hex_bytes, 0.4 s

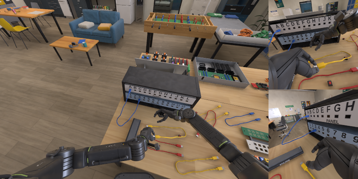R 151 660 328, -69 66 -28, -38 0 93, 17, tips 12 18 105, 13 60 105, 5 36 62, -8 34 55, -18 33 50. L 113 644 209, 53 85 0, 0 0 -100, 1, tips 14 -30 104, 15 -49 106, 6 -38 53, -9 -36 47, -18 -35 43. Base. Head 0 48. Camera 741, 0 75 67, 100 0 0

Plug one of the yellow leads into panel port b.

7897FE8A188580777CCA0800800800800800800800800800800800800800800800800800800800800800FFF800800800800800800800800800800800800800800800800800800800800
